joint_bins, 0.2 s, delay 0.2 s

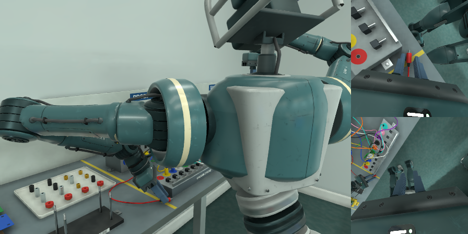R joints 138 54 -99 110 -53 108 -111, 339 -233 367, -1 0 -100, -15 -99 0, 21. L joints 93 67 -125 129 -77 42 119, 276 153 20, -17 -55 -82, -96 29 1, 23. Torso joints 353. Base. Camera -403 378 450, 91 -35 -22, -36 -93 1

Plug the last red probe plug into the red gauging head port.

128 128 128 128 128 128 128 48 128 128 128 128 129 128 127 1 128 128 128 128
